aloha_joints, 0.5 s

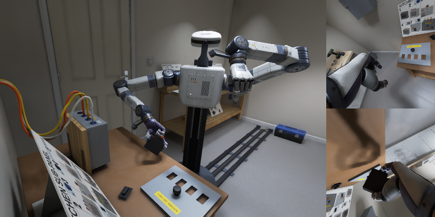R joints 57 67 -80 119 -131 16 81, 561 -169 91, 96 28 -8, -27 73 -63, 70, tips 16 7 125, 24 91 125, 6 91 125, -10 42 56, -22 42 51. L joints 126 39 -99 107 84 -86 77, 540 141 339, 0 0 -100, -98 -17 0, 26, tips 15 -19 125, 15 -75 125, 6 -43 74, -10 -40 66, -22 -39 59. Torso joints 636. Base. Camera 1222 20 497, -92 -22 -32, -25 97 4
[2.200, 0.682, -1.735, 1.875, 1.472, -1.507, 1.342, 0.27, 0.015, -0.019, 0.125, 0.015, -0.075, 0.125, 0.006, -0.043, 0.074, -0.010, -0.040, 0.066, -0.022, -0.039, 0.059, 0.991, 1.164, -1.396, 2.078, -2.285, 0.272, 1.406, 0.72, 0.016, 0.007, 0.125, 0.024, 0.091, 0.125, 0.006, 0.091, 0.125, -0.010, 0.042, 0.056, -0.022, 0.042, 0.051, 0.636, 0.000, 0.000, 0.000]

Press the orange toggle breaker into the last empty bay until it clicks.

[2.200, 0.683, -1.736, 1.876, 1.471, -1.506, 1.343, 0.27, 0.015, -0.018, 0.125, 0.015, -0.075, 0.125, 0.006, -0.044, 0.074, -0.010, -0.040, 0.066, -0.022, -0.039, 0.059, 0.559, 1.060, -0.957, 2.100, -2.565, 0.358, 2.027, 0.57, 0.016, 0.028, 0.123, 0.023, 0.079, 0.126, 0.006, 0.081, 0.125, -0.010, 0.043, 0.055, -0.022, 0.042, 0.051, 0.636, 0.000, 0.000, 0.000]
